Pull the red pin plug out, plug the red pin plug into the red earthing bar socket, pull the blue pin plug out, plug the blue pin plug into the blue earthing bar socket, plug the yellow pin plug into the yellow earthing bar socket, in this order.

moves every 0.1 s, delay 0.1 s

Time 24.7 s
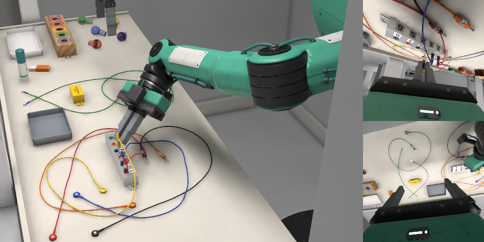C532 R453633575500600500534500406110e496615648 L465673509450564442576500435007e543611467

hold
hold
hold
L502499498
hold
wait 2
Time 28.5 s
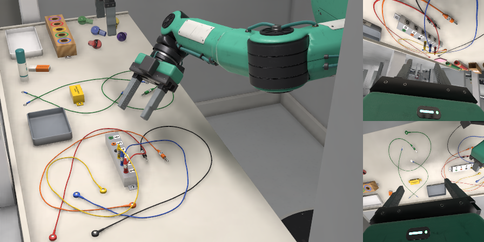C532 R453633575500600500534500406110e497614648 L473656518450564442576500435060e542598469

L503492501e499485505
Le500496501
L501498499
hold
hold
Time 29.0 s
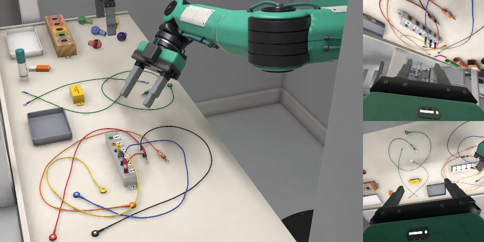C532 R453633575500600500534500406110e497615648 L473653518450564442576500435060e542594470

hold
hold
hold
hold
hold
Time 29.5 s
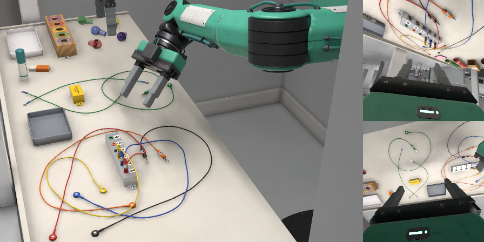C532 R453633575500600500534500406110e497615648 L473653519450564442576500435060e542594470

hold
hold
hold
hold
hold
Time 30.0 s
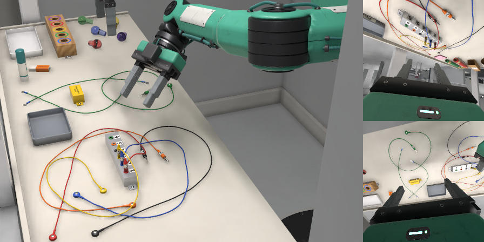C532 R453633575500600500534500406110e497615648 L473653519450564442576500435060e542594470

done
